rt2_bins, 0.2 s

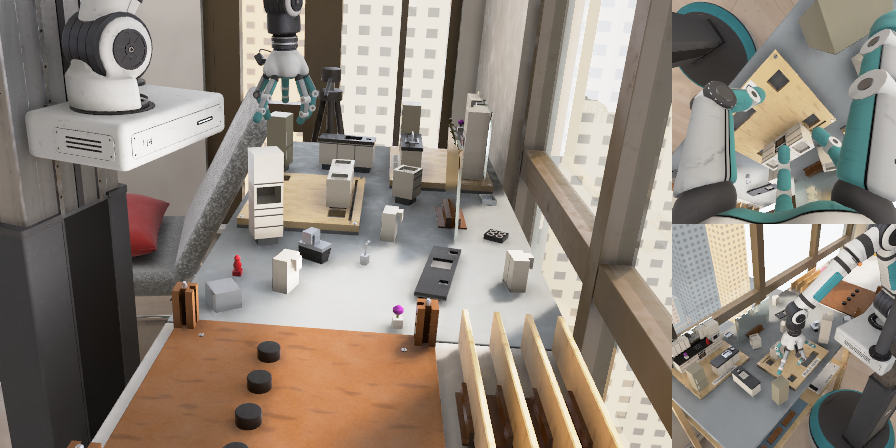R 195 446 165, 5 1 -100, 99 16 5, 78, tips 0 -48 147, 112 -36 130, 27 38 147, -27 38 147, -113 -37 129. Base. Camera 851 -969 518, -32 87 -37, 93 36 4

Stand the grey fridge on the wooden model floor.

0 110 158 136 126 134 117 136 128 130 128 129 127 127 126 127 128 129 127 128 128 129 128 128 128 128
